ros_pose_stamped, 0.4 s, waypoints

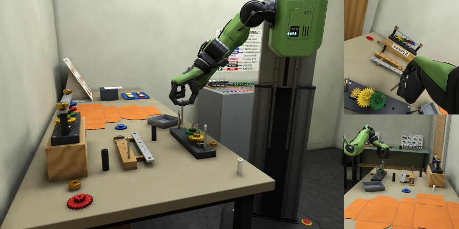R 399 -382 132, 6 -8 -99, 46 -88 10, 0, tips 17 37 106, 19 53 108, 6 45 64, -10 42 56. Base. Camera 1201 -189 312, -93 -26 -24, -27 96 0
pose: {position: {x: 0.3994, y: -0.3818, z: 0.1321}, orientation: {x: 0.969, y: 0.240, z: 0.018, w: 0.048}}
gripper: {position: 0.0000}
thumb: {thumb_x: 0.0174, thumb_y: 0.0370, thumb_z: 0.1060}
index: {index_x: 0.0193, index_y: 0.0532, index_z: 0.1079}
middle: {middle_x: 0.0064, middle_y: 0.0445, middle_z: 0.0636}
ring: {ring_x: -0.0100, ring_y: 0.0422, ring_z: 0.0560}
base: {forward: 0.0000, left: 0.0000, turn_left: 0.000}

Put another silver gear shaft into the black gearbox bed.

pose: {position: {x: 0.3759, y: -0.3644, z: 0.1173}, orientation: {x: 0.960, y: 0.276, z: 0.017, w: 0.040}}
thumb: {thumb_x: 0.0185, thumb_y: 0.0411, thumb_z: 0.1042}
index: {index_x: 0.0201, index_y: 0.0485, index_z: 0.1051}
middle: {middle_x: 0.0063, middle_y: 0.0440, middle_z: 0.0640}
ring: {ring_x: -0.0100, ring_y: 0.0415, ring_z: 0.0564}
